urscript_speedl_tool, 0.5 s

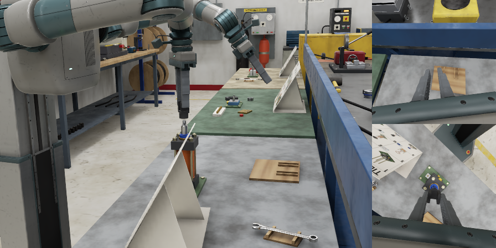R -16 267 1419, 0 100 -1, -33 1 94, 34. L 293 228 1644, 58 82 -1, -1 0 -100, 20. Base. Camera 561, -1 23 97, 100 3 0

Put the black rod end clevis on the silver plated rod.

speedl(in_tool([-0.003, 0.002, 0.015, 0.00, 0.00, 0.00]), a=5) # right
rq_move(255) # right
speedl(in_tool([0.000, 0.000, 0.000, 0.00, 0.00, 0.00]), a=5) # left
rq_move(215) # left
set_base([0.000, 0.000, 0.000])
